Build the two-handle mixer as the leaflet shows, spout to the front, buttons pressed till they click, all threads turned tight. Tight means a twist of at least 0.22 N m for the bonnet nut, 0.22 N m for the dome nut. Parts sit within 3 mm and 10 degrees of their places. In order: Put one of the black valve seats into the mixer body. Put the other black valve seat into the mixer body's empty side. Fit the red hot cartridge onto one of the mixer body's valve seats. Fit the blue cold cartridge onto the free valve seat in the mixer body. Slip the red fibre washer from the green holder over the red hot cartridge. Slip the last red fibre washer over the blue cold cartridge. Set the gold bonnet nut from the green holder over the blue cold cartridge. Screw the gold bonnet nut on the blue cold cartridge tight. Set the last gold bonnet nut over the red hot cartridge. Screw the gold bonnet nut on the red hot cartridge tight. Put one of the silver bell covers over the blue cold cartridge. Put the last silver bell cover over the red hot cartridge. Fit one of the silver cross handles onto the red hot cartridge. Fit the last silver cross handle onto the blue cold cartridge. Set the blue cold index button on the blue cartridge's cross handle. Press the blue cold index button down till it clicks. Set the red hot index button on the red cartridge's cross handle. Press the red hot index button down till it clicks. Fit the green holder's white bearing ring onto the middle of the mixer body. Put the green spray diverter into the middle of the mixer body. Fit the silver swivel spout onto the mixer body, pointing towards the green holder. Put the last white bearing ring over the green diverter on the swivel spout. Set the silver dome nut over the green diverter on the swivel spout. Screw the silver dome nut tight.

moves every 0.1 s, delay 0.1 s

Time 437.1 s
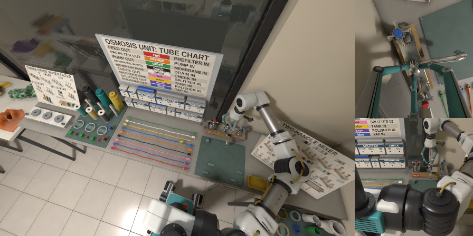C560 R588721361501600503403502476029t500479699i518510699m482511700e618661276

R499499499500569502500
R498499500500569502500
R499498500501568502500
R498498499501565502500
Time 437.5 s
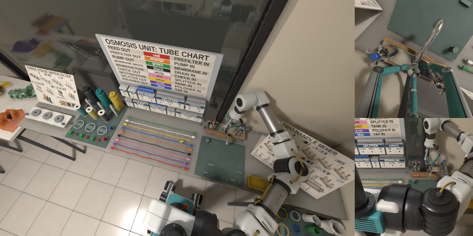C560 R588721361501600502414500551029t500479699i518510699m482510700e618662277

R499498499501547501500
R499498499500527500500t500507498i490496497m509493497
R499498500500511500500t500502499i497499499m503498499
Rt500499500i501500500m499500500
